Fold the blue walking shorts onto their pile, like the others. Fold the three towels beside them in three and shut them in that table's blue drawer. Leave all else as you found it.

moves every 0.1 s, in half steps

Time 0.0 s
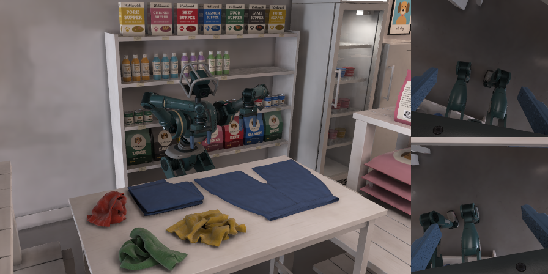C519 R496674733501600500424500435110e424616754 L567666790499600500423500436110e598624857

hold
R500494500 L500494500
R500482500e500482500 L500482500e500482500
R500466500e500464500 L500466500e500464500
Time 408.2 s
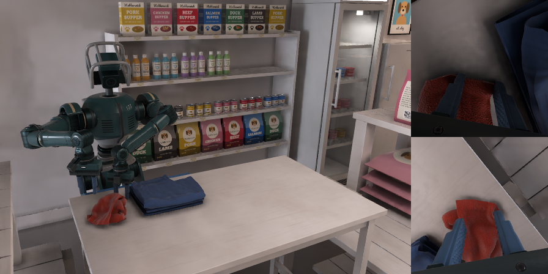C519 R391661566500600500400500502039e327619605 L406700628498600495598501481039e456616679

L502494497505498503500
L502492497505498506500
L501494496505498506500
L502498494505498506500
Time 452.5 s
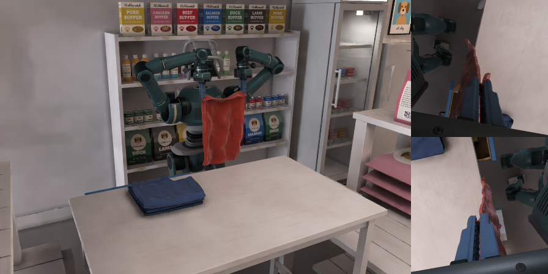C519 R499601715505599490456511589004e426568704 L554601742505599491545490411005e605571793

hold
hold
hold
hold
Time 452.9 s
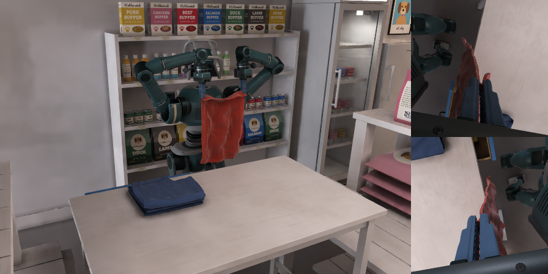C519 R499601715505599490456511589004e426568704 L554601742505599491545490411005e605571793

hold
hold
hold
hold
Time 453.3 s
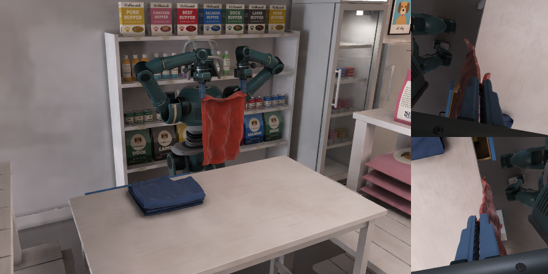C519 R499601715505599490456511589004e426568704 L554601742505599491545490411005e605571793

hold
hold
hold
hold
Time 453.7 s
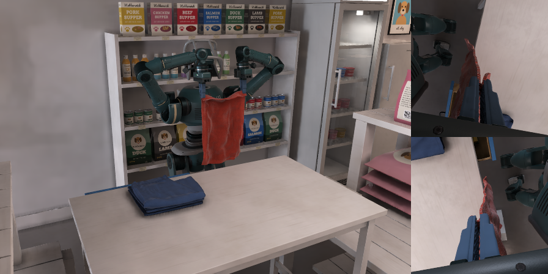C519 R499601715504599490456511589004e426568704 L554601742505599491545490411005e605571793

hold
hold
hold
hold
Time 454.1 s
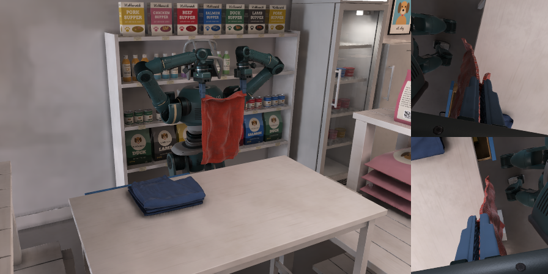C519 R499601715504599490456511589004e426568704 L554601742505599491545490411005e605571793

hold
hold
hold
hold
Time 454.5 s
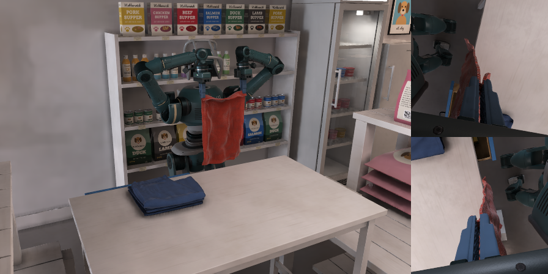C519 R499601715504599490456511589004e426568704 L554601742505599491545490411005e605571793

hold
hold
hold
hold
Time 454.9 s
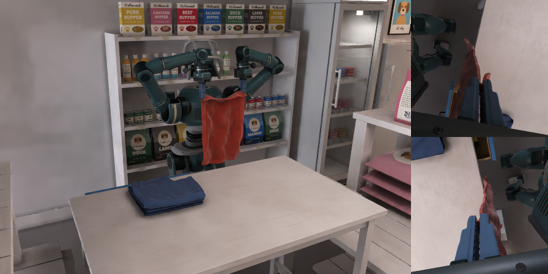C519 R499601715504599490456511589004e426568704 L554601742505599491545490411005e605571793

hold
hold
hold
hold
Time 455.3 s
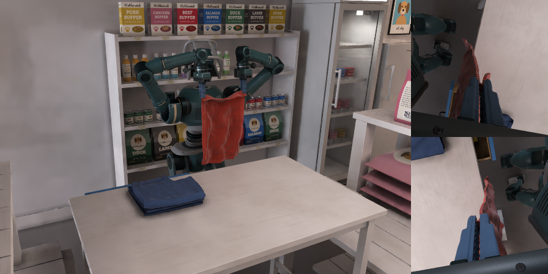C519 R499601715504599490456511589004e426568704 L554601742505599491545490411005e605571793

hold
R500512500 L500512500e500500507
R500524500 L500524500
R500540500 L498540499
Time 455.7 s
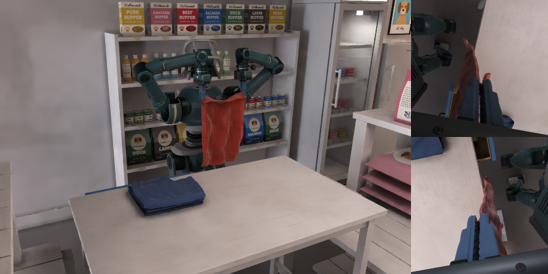C519 R499605715504599490456511589004e425569704 L553605742505599491545490411005e605571794

R500550500 L500550497
R500560497 L502558497
R502560497e495514487 L502558497
R503550495e497510490 L502552497
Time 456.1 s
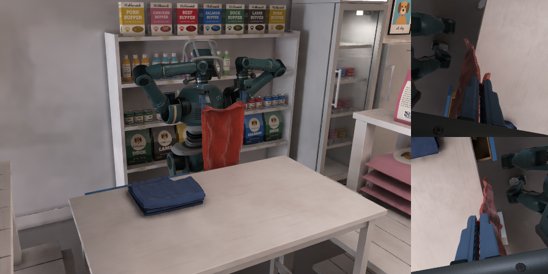C519 R499617714504599490456511589004e424572701 L554617742505599491545490411005e608575793

R503538492e500508490 L503540492
R508528481e504510488 L511530481497500500500
R518522468498500499500e508510486 L518522468
R526518453e514510483 L525516454498500499500
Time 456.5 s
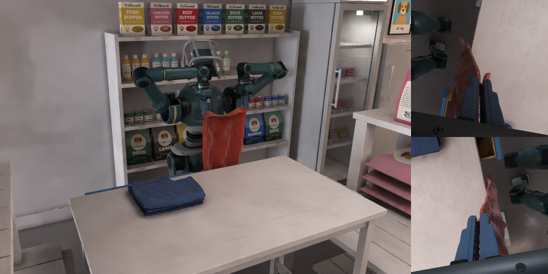C519 R502623709505599490456512589004e425574698 L556623737505599490545489411005e610578791

R532514442498500499500e518510481 L532514442
R534514436498500499500 L534514436497500498500
R534514436497500498500 L534516436
R531518443 L532518442497500498500e499508474
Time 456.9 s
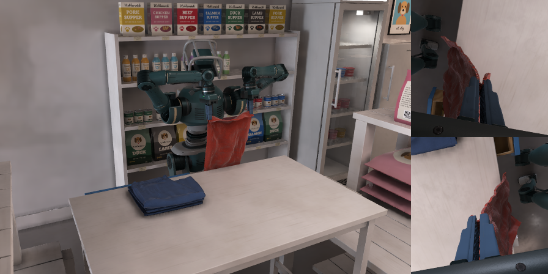C519 R508626696506599488456513589004e430576694 L563626723506599488545487412005e610580785

R527522448497500498500 L528522447e499508477
R525526451 L526526453e501510478
R524530453498500499500 L525530454498502499500
R524534456498500499500 L524534456497502498500
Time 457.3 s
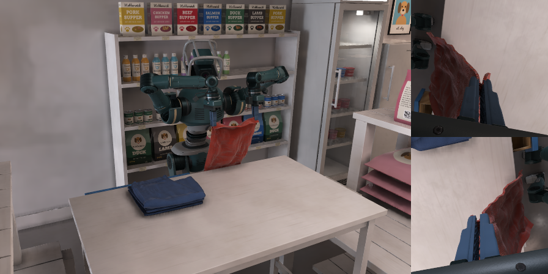C519 R514632686507599487456515589004e434579690 L568631713506599487544486411005e610582780

R524536456497500498500 L523536457
R523536457 L523538457498500499500
R521538456e521512488 L521538456498500499500
R521538456497500500500 L524538456497500498500
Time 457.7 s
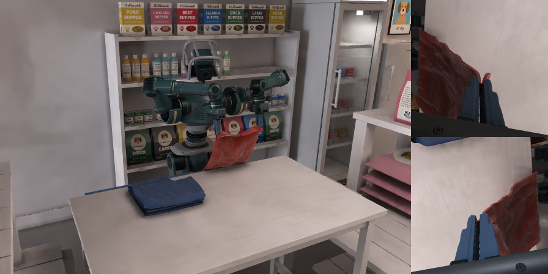C519 R518639676507599486456516588004e438583687 L573639704507599486544484412005e611586774

R524536456496500499500 L524538456
R525536459497500498500 L523538457496500499500
R523538457497500498500 L523536457496500499500
R521538456497500498500 L523536457497500498500
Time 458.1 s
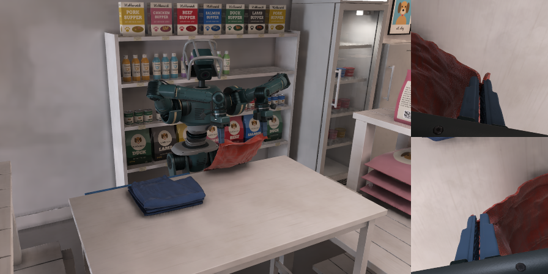C519 R523647667508598483456518588004e443587684 L577647694508598483544482412005e611590769

R521536456495500497500 L523536457495500497500
R523536457 L523538457e495514477
R523538457497500498500 L523538457497500498500
R523538457497500498500 L523536457495500497500
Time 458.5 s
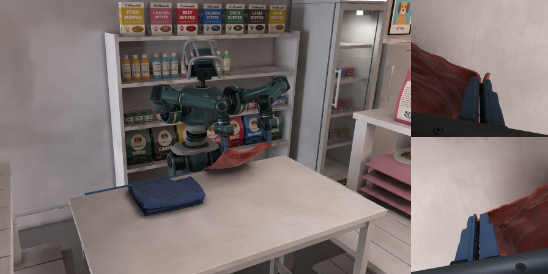C519 R528655658509598481456521587004e448591681 L582655685509598481544479413005e609594763

R521536456495500497500 L523536457
R521534456494500498500 L523536457494502498500
R524534456494500498500 L524536456494502498500
R524536456492500497500 L524534456493500495500
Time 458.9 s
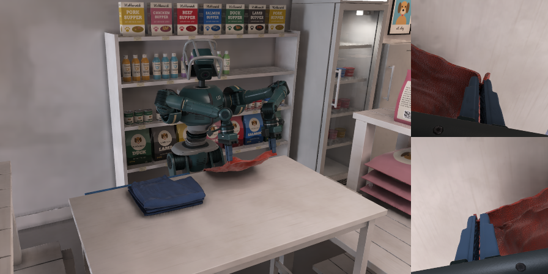C519 R532663649511597478457524587004e453597679 L587663676511597478543476413005e608599758

R525534454492500494500 L523532455492500494500
R524532453492500494500e524518497 L523532455491500496500
R524532453491500496500 L525532454491500496500
R525532454491500496500 L525532454491500496500
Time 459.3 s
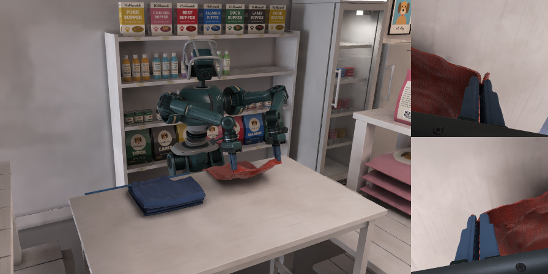C519 R537670639513595472457531585004e459601678 L592670666514595472543469415005e606605753

R524530456492500494500 L524530456492500494500
R520526458493500495500 L522528459493500495500
R518524464492500497500 L518524464493500495500
R515518472 L514518473
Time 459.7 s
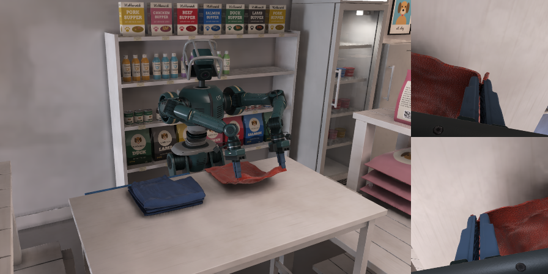C519 R541675630516593468458536583004e464607677 L596675658516593468542464417005e602610748

R511512481495500497500 L511512481496500499500
R507504490497500498500
L501500496498500499500
hold
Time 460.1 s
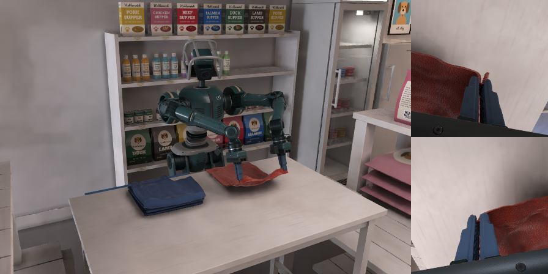C519 R542676629517593467458537583004e466609677 L597676656517593467542463417005e601612746

L500500500498500499500
hold
hold
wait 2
R502500494498500499500 L502498497
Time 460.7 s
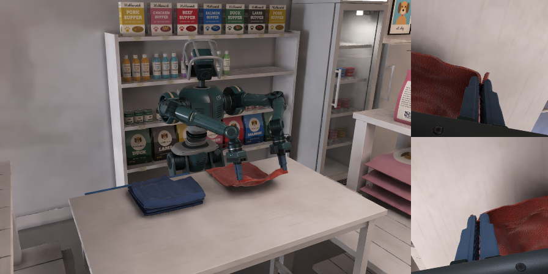C519 R542676629517593467458537583004e466609677 L597677656517593467542463417005e602612747

R505500489 L506498492498500499500
R510500485498500499500 L508500489
R512500484497500498500 L510502485497500498500
R513500482 L512500484
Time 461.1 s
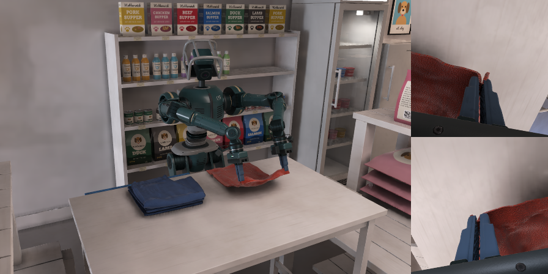C519 R544676626517592466459539582004e468610677 L598676654517592466542461418005e601613745

R511500481497500498500 L510500485497500498500
R510500483496500499500 L508500489497500498500
R508500486 L507500490
R505500493498500499500
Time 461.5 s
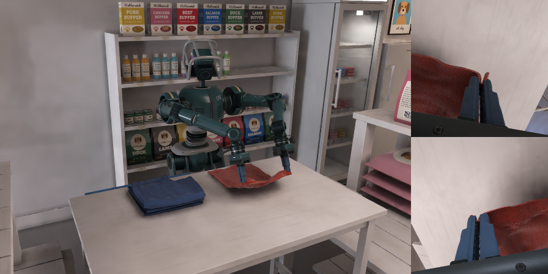C519 R546676622518591464459541582004e471612678 L600676651518591464541459418005e599614744

hold
L500500500
hold
hold
R495498507502500501500 L498498506
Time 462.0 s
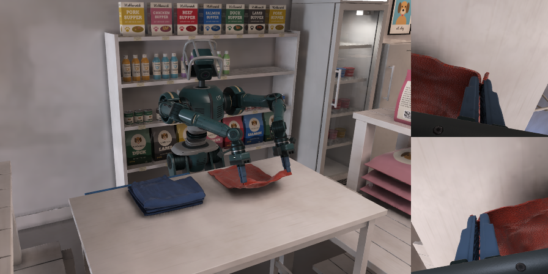C519 R546677622518591464459541582004e471612678 L600676651518591464541459418005e599614744

R491496516 L493496513502500501500
R487494525503500502500 L489494522503500502500
R483496534505500503500 L484496530505500503500e511480515
R478498541508500503500 L480498538507500505500
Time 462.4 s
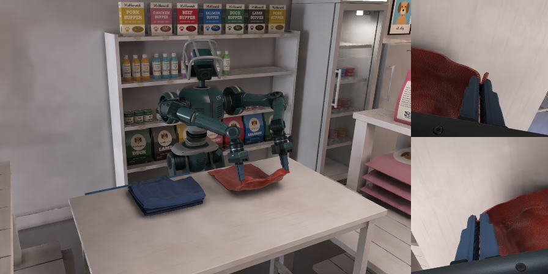C519 R544676627517592466458538583004e468610677 L598676655517592466542462418005e601611746

R476498544508500503500 L478498541508500503500
R475504546508500503500 L476504544508500503500
R476510547505500503500 L476510544505500503500
R475520546503500502500e477486498 L476520544
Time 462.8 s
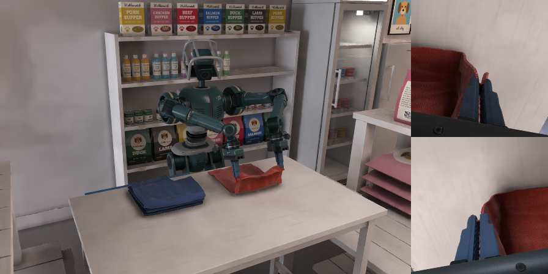C519 R539677637515594470458534584004e461607677 L593676664515594470543466416005e605608751

R477524545503500502500e481488499 L477526543503500502500
R477528543506500502500e484494498 L477530543505500503500
R478532541506500502500e485502497 L478532541505500503500
R478534538505500503500 L479532539506500502500
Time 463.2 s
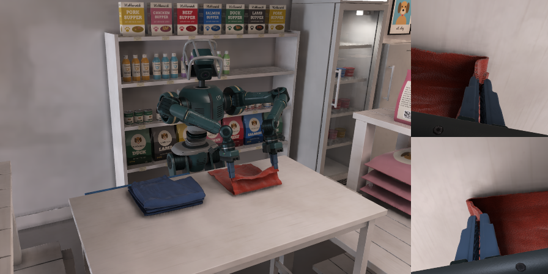C519 R534682646514595473457531585004e457605677 L589682673514595472543469415005e608608755

R480534538507500505500 L479534537506502502500
R483538537508500503500 L482538536508500503500
R483540534508500503500 L484540533508500506500
R485538528509500504500 L486538527510500507500
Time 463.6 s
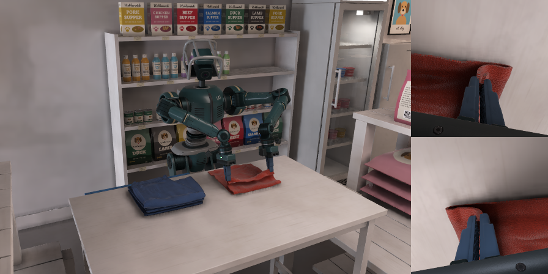C519 R531690653512597477457526586004e456607676 L585690681512597477544474414004e610610756

R488532521511500505500 L487534522511500505500
R492526514511500505500 L492526514509500504500
R496518509508500506500 L494520508509500504500
R498510506505500503500 L497510505
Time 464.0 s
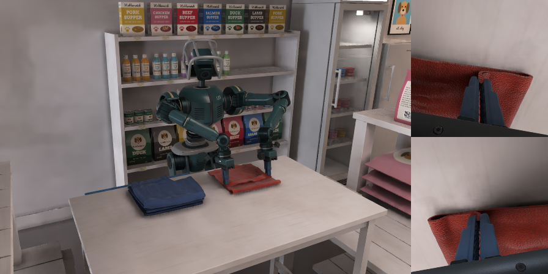C519 R529696657508598484456518588004e456610675 L583696684508598484544482412004e610613755

R499504502
hold
hold
R500500500500500500524 L502500501500500500524
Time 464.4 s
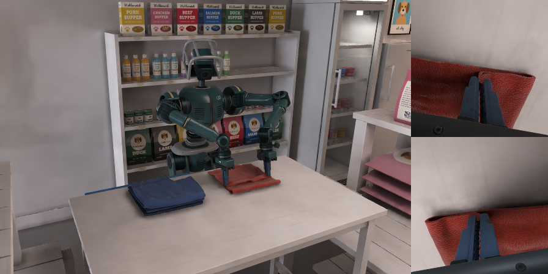C519 R529696657508598484456518588004e456611675 L583696684508598484544482412004e610613755

R499498502500500500536 L500498503500500500535
R497498505
R497496505500500500538 L498496503500500500538
R497496505502500501500 L497496505502500501500
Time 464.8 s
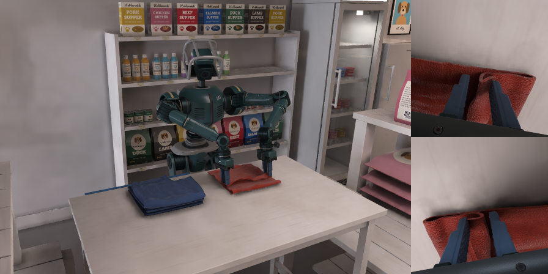C519 R528696658508598484456518588033e456610675 L583696685508598484544482412033e610613755

R498496506503500502534 L497496505502500501533
R497496508503500502500 L495496507503500502500
R497496508503500502522 L495496507503500502522
L497498505503500502500
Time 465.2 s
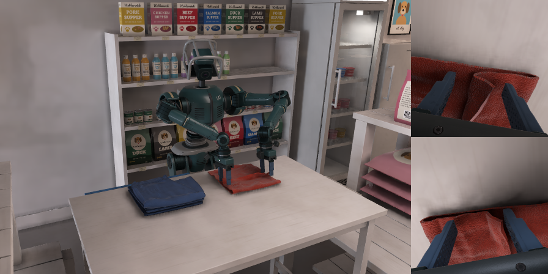C519 R528695659507599486456515588069e456610675 L582695686507599486545485412069e610613755

R499498502502500501500
L502500501
R500500500
hold
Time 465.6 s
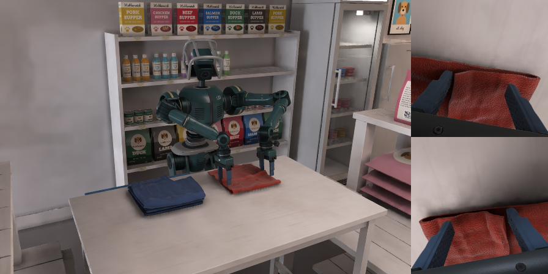C519 R527695659506599487455514588073e456610675 L582695687506599487545486412073e610613756

hold
R495502507502500501500 L495500507502500501500
R492502514503500500497 L491502516502500501496
R487500525504500501500 L487502525503500502500
R484500533503500502493 L484500530504500501492
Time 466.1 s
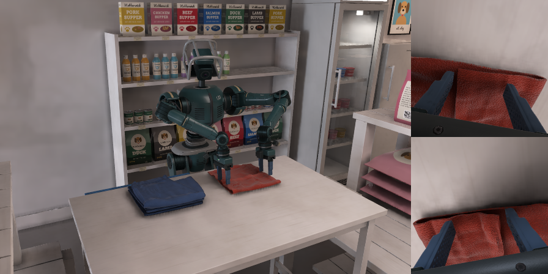C519 R526695662506599489455513589070e454610675 L581695689505599488545487411069e611612757

R479498539505500503500 L480498538506500502500
R476496544505500503494e483484503 L476496544505500503494
R475490546506500502500e485480504 L475492546505500503500e507484517
R476488547505500503494e485482504 L476488547503500502493
